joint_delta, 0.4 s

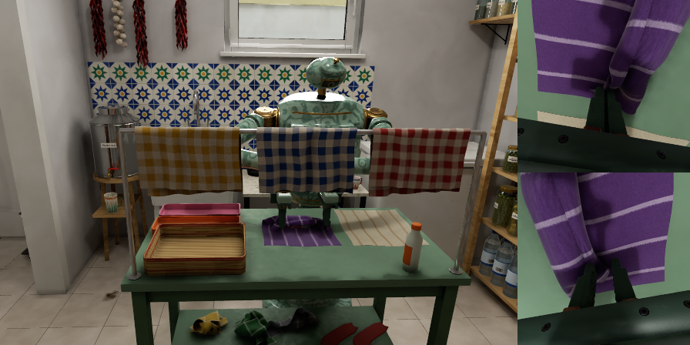R joints 82 44 -84 106 111 -107 5, 472 -200 43, -1 -1 -100, 100 0 -1, 22. L joints 79 3 -81 81 108 -117 25, 469 -40 42, 0 1 -100, -100 0 0, 2. Torso joints 300. Base. Camera 1637 -348 596, -95 5 -30, 5 100 2

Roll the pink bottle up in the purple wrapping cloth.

R519501500505522487511500 L499500500499499501499502 B500500500
